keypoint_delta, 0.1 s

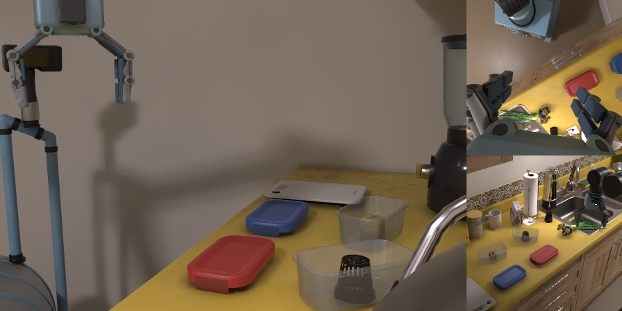R -220 44 690, 0 100 0, 91 0 41, 120. Camera 304, 0 17 99, 100 1 0

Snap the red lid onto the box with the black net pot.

R499500499
